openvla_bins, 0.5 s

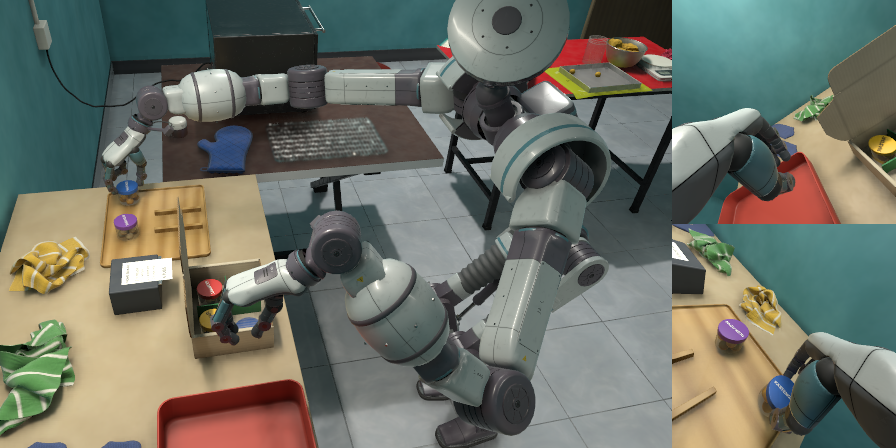R -602 -112 1684, -7 77 64, -79 34 -51, 34, tips 21 20 153, 21 95 154, 9 54 81. L -161 188 1046, -21 79 57, 95 3 31, 22, tips 22 -37 153, 30 -79 154, 6 -80 155. Base. Camera 1047, 5 -79 -62

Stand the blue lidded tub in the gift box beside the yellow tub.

153 101 82 128 123 125 42 128 128 128 128 128 128 128 129 127 128 128 128 128 128 128 46 128 128 128 128 128 128 128 128 128 128 128 128
